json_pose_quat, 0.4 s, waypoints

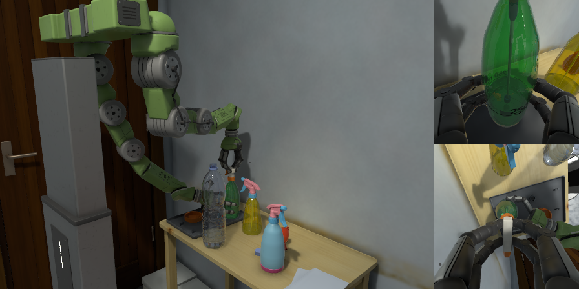R 580 -38 237, -1 0 -100, -94 33 1, 9, tips 19 -10 146, 18 15 146, -18 13 145, -18 -12 145. L 579 -41 64, 73 -62 -29, -64 -77 1, 66, tips 18 43 146, 18 -39 142, -18 -40 140, -18 44 146. Base. Camera -505 -1035 681, 69 69 -22, 71 -71 -1
{"right": {"position": [0.580, -0.038, 0.237], "rotation": [0.004, 0.580, -0.815, 0.000], "gripper": 0.009, "thumb": [0.019, -0.010, 0.146], "index": [0.018, 0.015, 0.146], "middle": [-0.018, 0.013, 0.145], "ring": [-0.018, -0.012, 0.145]}, "left": {"position": [0.579, -0.041, 0.064], "rotation": [0.206, 0.756, -0.274, 0.558], "gripper": 0.066, "thumb": [0.018, 0.043, 0.146], "index": [0.018, -0.039, 0.142], "middle": [-0.018, -0.040, 0.140], "ring": [-0.018, 0.044, 0.146]}, "base": [0.000, 0.000, 0.000]}

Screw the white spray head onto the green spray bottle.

{"right": {"position": [0.583, -0.042, 0.235], "rotation": [0.004, 0.261, -0.965, -0.002], "gripper": 0.000, "thumb": [0.018, 0.017, 0.129], "index": [0.017, -0.023, 0.123], "middle": [-0.018, -0.022, 0.123], "ring": [-0.018, 0.023, 0.123]}, "left": {"rotation": [0.202, 0.755, -0.276, 0.559], "gripper": 0.052, "thumb": [0.018, 0.019, 0.142], "index": [0.018, -0.008, 0.131], "middle": [-0.018, -0.007, 0.129], "ring": [-0.018, 0.006, 0.136]}}
